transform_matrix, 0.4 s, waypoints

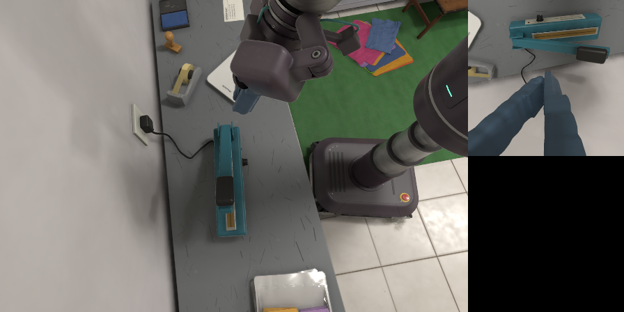R 615 174 352, 33 10 -94, -21 98 3, 0. Camera 590 423 775, 8 -33 -94, -100 -7 -6
matrix: -0.921 -0.208 0.328 0.615 -0.185 0.978 0.101 0.174 -0.342 0.033 -0.939 0.352; gripper: 0.000

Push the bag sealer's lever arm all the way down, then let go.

matrix: -0.767 -0.355 0.534 0.651 -0.277 0.935 0.223 0.245 -0.578 0.023 -0.816 0.315
